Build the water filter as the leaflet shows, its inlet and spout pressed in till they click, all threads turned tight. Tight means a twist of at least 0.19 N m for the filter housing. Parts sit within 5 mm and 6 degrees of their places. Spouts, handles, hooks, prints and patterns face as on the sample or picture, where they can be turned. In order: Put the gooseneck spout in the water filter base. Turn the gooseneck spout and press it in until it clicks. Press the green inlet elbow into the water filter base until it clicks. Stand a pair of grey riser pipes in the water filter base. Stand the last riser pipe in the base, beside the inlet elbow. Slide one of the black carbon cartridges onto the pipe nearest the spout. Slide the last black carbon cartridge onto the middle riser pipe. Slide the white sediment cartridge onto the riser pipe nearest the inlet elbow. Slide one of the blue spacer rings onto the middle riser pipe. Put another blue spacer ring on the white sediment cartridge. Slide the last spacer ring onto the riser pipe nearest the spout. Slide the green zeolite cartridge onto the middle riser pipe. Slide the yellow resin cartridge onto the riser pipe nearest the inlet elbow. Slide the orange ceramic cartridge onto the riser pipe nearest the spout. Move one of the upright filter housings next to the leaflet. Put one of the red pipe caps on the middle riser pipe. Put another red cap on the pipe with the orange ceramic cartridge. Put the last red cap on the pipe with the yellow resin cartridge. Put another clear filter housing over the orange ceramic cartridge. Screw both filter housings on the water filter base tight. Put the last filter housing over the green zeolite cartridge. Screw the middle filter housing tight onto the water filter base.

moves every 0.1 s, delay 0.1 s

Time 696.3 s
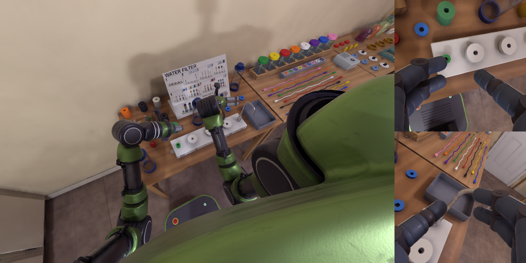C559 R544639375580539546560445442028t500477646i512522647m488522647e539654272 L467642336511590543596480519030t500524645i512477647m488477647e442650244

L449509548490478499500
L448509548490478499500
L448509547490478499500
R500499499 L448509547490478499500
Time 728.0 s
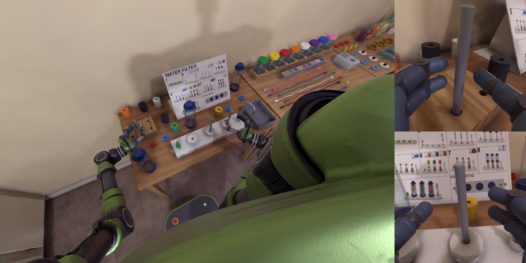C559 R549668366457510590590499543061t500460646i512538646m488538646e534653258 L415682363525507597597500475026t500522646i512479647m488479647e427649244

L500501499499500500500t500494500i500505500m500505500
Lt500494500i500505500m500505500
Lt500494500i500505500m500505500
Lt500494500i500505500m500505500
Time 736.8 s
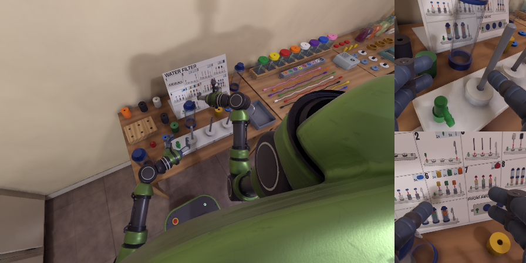C559 R508643395480553582596494527061t500460646i512538646m488538646e540653281 L473667338517536592599493485060t500539646i512462646m488462646e441653205

R424506510479511497500 L448489520479483497500
R426511505479513498500 L446490520480483497500
R431519499479514499500 L444493521481482496500
R436525495480516500500 L441496520481481496500
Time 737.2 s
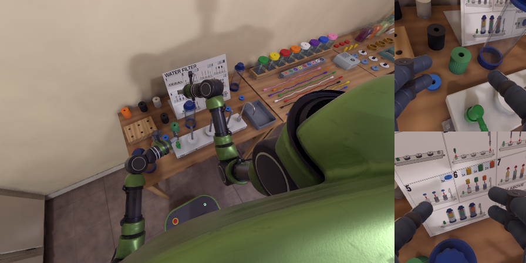C559 R485646399492571570599496515061t500460646i512538646m488538646e531649295 L456664345503555583599488505061t500539646i512462646m488461646e442654215

R442530491480517501500 L437500519482481495500
R445533488481518502500 L433502518483480495500
R450536487482519503500 L430506516484480495500
R453539486483519504500 L428508515485480495500
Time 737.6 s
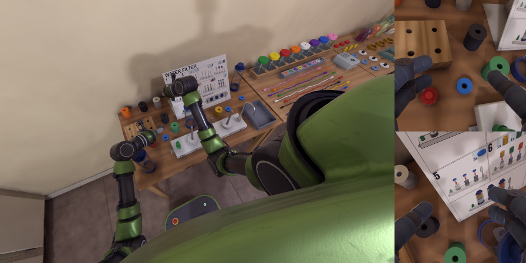C559 R467655397502585553600499497061t500460646i512538646m488538646e521645300 L436665351490570570595486527061t500539646i512462646m488461646e440653228

R457541486484520504500 L427510513486480494500
R461542486485520504500 L427511512487480494500
R467542488485519504500 L427512511488480494500
R474540489487518504500 L427512510488480494500
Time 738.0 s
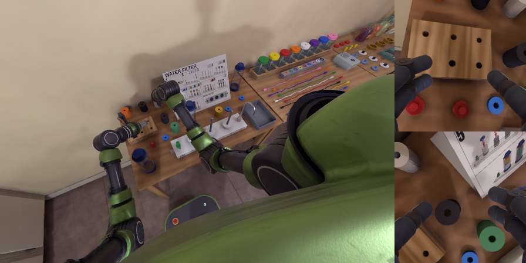C559 R453669393509593536597500476061t500460646i512538646m488538646e514642302 L413669356481581555586486549061t500539646i512462646m488461646e435651240

R482533493489515503500 L427512510488480494500
R489525494492511502500 L426512509488480494500
R495514497 L426512509488480494500
R499507498498504501500 L426512508489481494500
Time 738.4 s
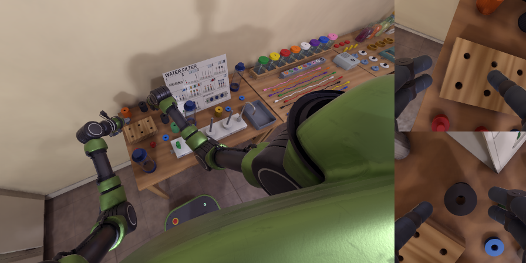C559 R447679390511597523592500461061t500460646i512538646m488538646e511640304 L390673359477589539573489568061t500539646i512462646m488461646e426646252

R500502499 L427512508489481494500
L427512507489480494500
L429511506490480495500
L433510505491481496500
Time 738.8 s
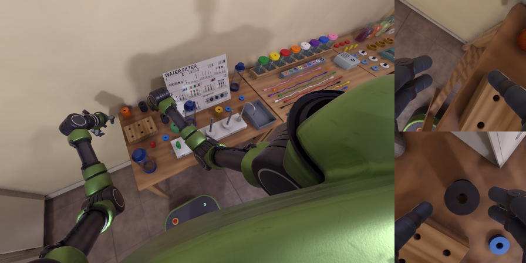C559 R447681390510597522591500458061t500460646i512538646m488538646e511640304 L367678362477595523556494582061t500539646i512462646m488461646e414637264

L445508503493485497500
L459505502494489498500
L476502500496493499500
hold
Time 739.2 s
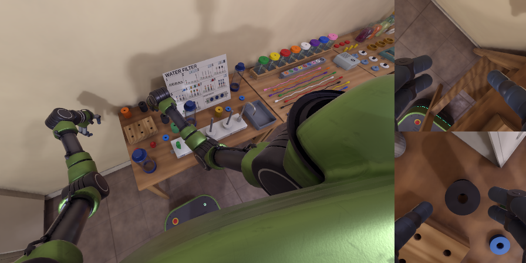C560 R447681390510597522591500458061t500460646i512538646m488538646e512640304 L350681363478597511542499591061t500539646i512462646m488461646e405628271

L497499499
hold
hold
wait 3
L502499500
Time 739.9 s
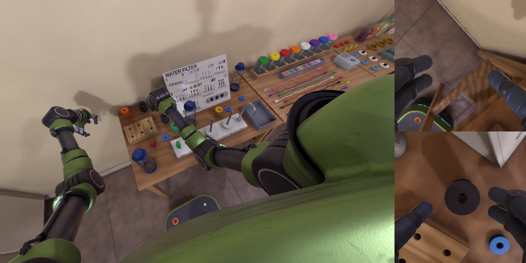C559 R447681390510597522591500458061t500460646i512538646m488538646e512640304 L348681364478597509540500592061t500539646i512462646m488461646e404627272

hold
hold
R502506499
R502513499500499500500
R502521499
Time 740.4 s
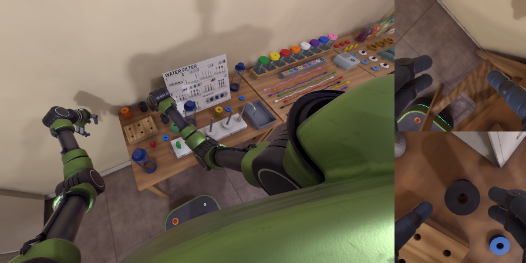C559 R447682390510597522591500458061t500460646i512538646m488538646e512641304 L348681364478597509540500592061t500539646i512462646m488461646e404627272

R502525499
R502524500500500501500
R502521500
R501513500
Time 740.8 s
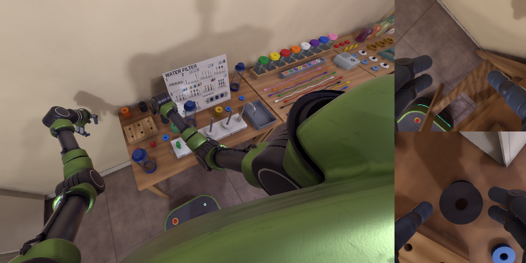C559 R447690390510597522591500459061t500460646i512538646m488538646e513641303 L348681364478597509540500592061t500539646i512462646m488461646e404627272

hold
hold
R501500499
hold
hold
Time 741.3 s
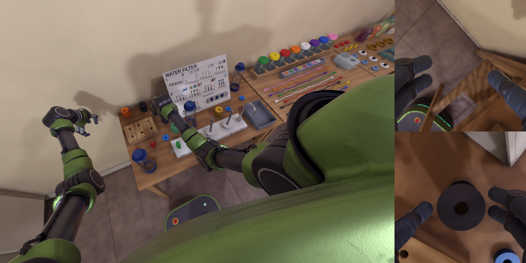C559 R447692390510597522591500459061t500460646i512538646m488538646e513641303 L348681364478597509540500592061t500539646i512462646m488461646e404627272

R501500499t500505500i500495500m500495500
R500501499
Rt500505500m500495500
Rt500505500i500495500m500495500
Rt500505500i500495500m500495500
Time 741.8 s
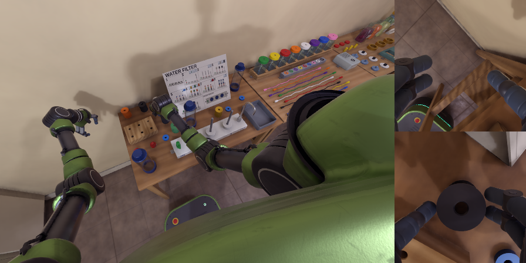C559 R447692390510597522591500459051t500466646i512534646m488533647e513641303 L348681364478597509540500592061t500539646i512462646m488461646e404627272

Rt500505500m500495500
Rt500506500i500495500m500495500
R502498499t500501500i500500501m500499500
R503488499t500506498i500496499m500496499
R505477497499502500500t500512496i500491498m500491498
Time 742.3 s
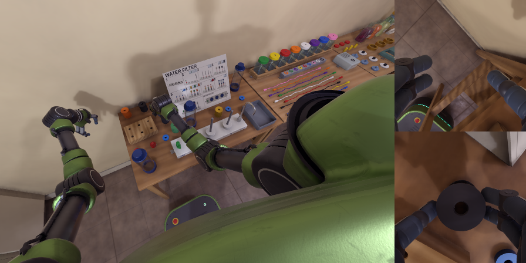C559 R447692390510597522591500459045t500469646i512531647m488530647e513641303 L348681364478597509540500592061t500539646i512462646m488461646e404627272

R513461494498505501500t500516495i500487497m500488497
R522449489497508501500m500488497
R533444483496510501500i500487497m500487497
R541444478496511501500
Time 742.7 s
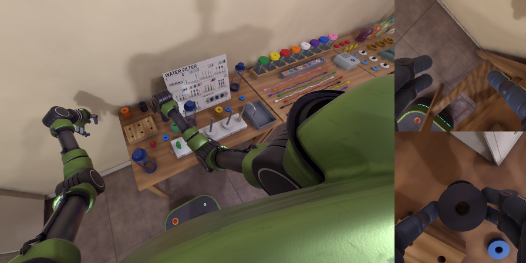C560 R451680388510598520589500454041t500471645i512530647m488530646e515643301 L348681364478597509540500592061t500539646i512462646m488461646e404627272

R547446475496512501500
R551449474496513501500
R553451473496513500500
R555454473496513500500
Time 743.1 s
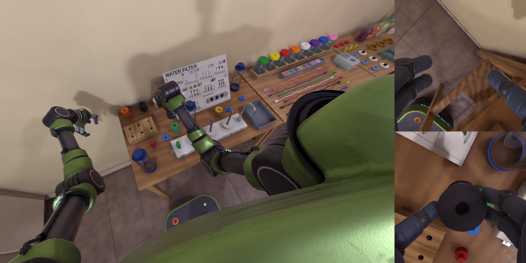C559 R465664381510598515582500443041t500471645i512530647m488530646e520646298 L348681364478597509540500592061t500539646i512462646m488461646e404627272

R557455473496513500500
R559457475497513500500
R561459478498513500500
R564462481499514499500
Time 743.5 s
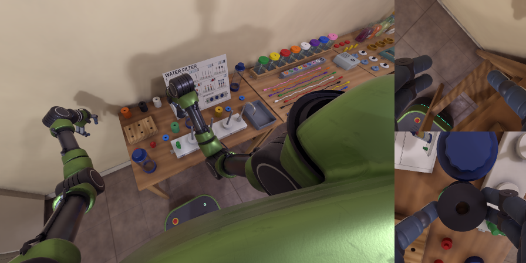C559 R482650372511599510574498433041t500471645i512530647m488530646e525648296 L348681364478597509540500592061t500539646i512462646m488461646e404627272

R566465486501514499500
R569468489502514498500
R571472493502514498500
R572477494503514497500
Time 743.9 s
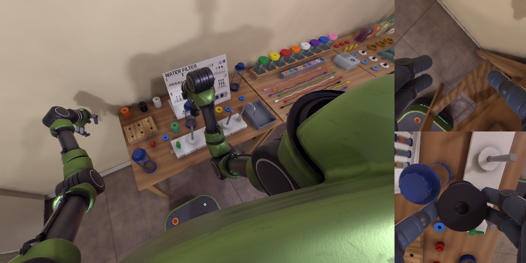C559 R502639368513599509563499422041t500471645i512530647m488530646e530648296 L348681364478597509540500592061t500539646i512462646m488461646e404627272

R574484495503515497500
R574491495503515496500
R572500495503516496500
R567509495502516496500
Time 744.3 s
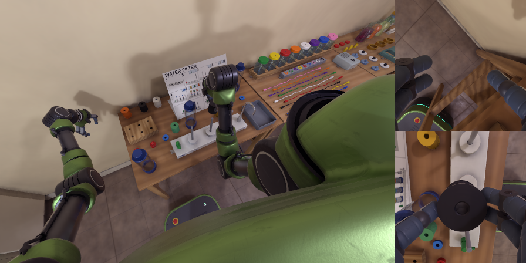C559 R525634366517598510550500413041t500471645i512530647m488530646e536649295 L348681364478597509540500592061t500539646i512462646m488461646e404627272

R553517496502513496500
R536520497501510497500
R520516498
R509509498500503499500
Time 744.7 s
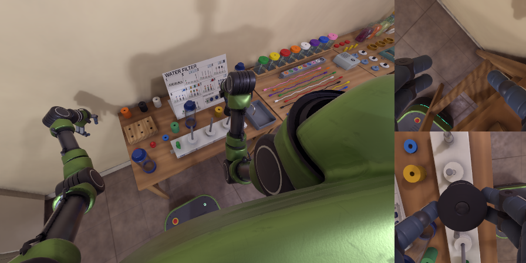C559 R541639365522597509537500407041t500471645i512530647m488530646e540651288 L348681364478597509540500592061t500539646i512462646m488461646e404627272

hold
hold
hold
hold
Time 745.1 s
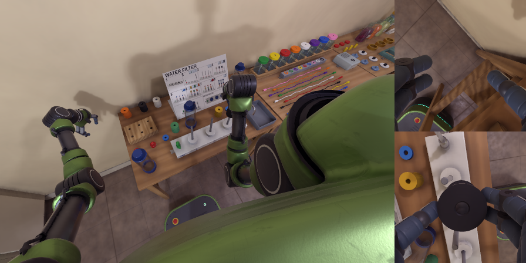C559 R543641365522597508536500407041t500471645i512530647m488530646e541652287 L348681364478597509540500592061t500539646i512462646m488461646e404627272

hold
R503500508 L501499499
R506501516499501499500
R509503523
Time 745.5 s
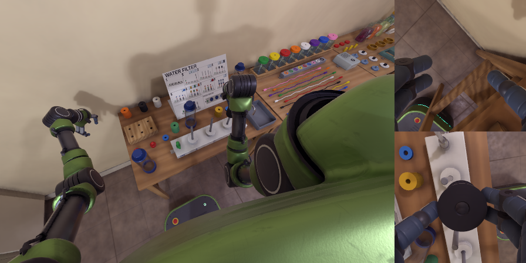C559 R543641366522597508536500407041t500471645i512530647m488530646e541651288 L348681364478597509540500592061t500539646i512462646m488461646e404627272

R510505524498501499500
R508508519
R505510511
R502512504
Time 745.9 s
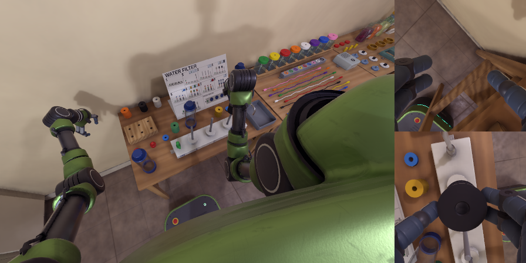C560 R546643373523597506535497406041t500471645i512530647m488530646e541650292 L348681364478597509540500592061t500539646i512462646m488461646e404627272

R501512499
R500509499
hold
R500502499
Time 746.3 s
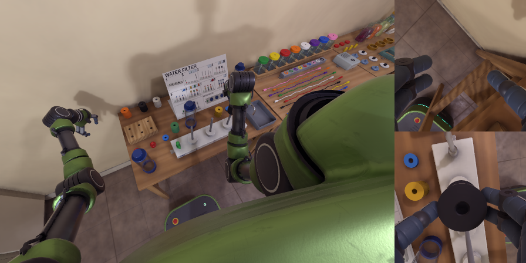C559 R546647373524597506535497406041t500471645i512530647m488530646e541651290 L348681364478597509540500592061t500539646i512462646m488461646e404627272

hold
hold
Rt500513497i500486496m500487497
R501500499
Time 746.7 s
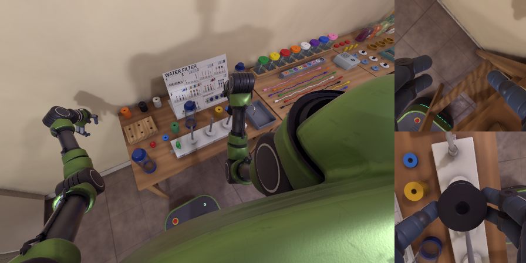C559 R546647373524597506535498406041t500471645i512530646m488530646e541651290 L348681364478597509540500592061t500539646i512462646m488461646e404627272

R500508500
R499519502
R499533502
R499544501
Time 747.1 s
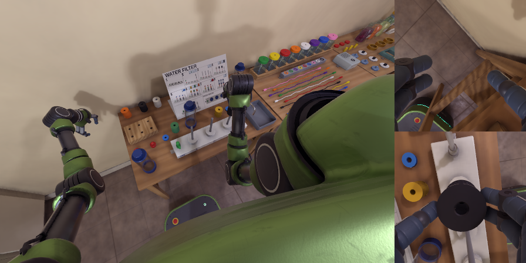C559 R546652374524597506535497406041t500471645i512529646m488529646e541652287 L348681364478597509540500592061t500539646i512462646m488461646e404627272

R500552500
R500555499
R500552499
R500545498
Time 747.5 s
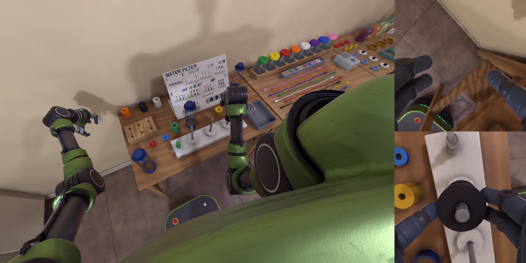C559 R545668374524597506535497406041t500471645i512529646m488529646e541653278 L348681364478597509540500592061t500539646i512462646m488461646e404627272

R500535498
R500524499
R500514499
hold
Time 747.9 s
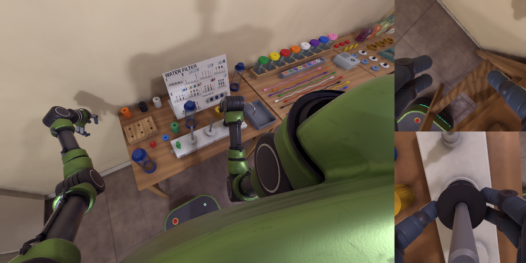C559 R545678374524597506535497406041t500471645i512529646m488529646e542654273 L348681364478597509540500592061t500539646i512462646m488461646e404627272

hold
hold
Rt500511498i500490498m500491498
R501497500t500504499i500497499m500497499
R501488500t500499500i500501500m500501500
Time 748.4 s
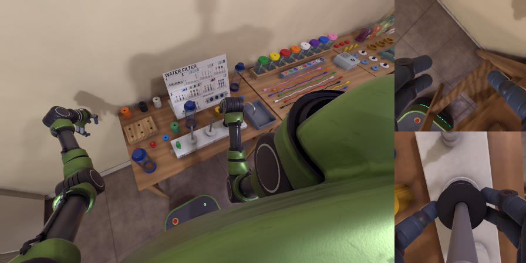C559 R545678374523597506535498406042t500471645i512530646m488529646e542654273 L348681364478597509540500592061t500539646i512462646m488461646e404627272

R502476500t500498500i500502500m500502500
R506459499499500500500t500497500i500503500m500503500
R512446499497501500500t500496500i500504500m500504500
R520437499496502499500t500492500i500507500m500507500
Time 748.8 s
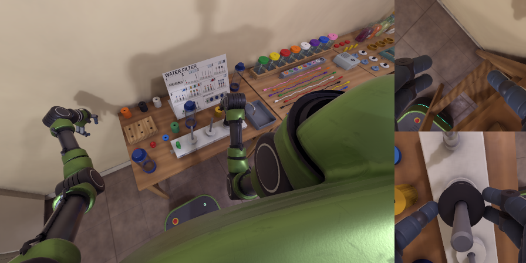C559 R547668374523597505535497406048t500467645i512533646m488533646e542653278 L348681364478597509540500592061t500539646i512462646m488461646e404627272

R527434499496502499500
R534435499497502499500
R540439500497502499500
R549449503499501499500
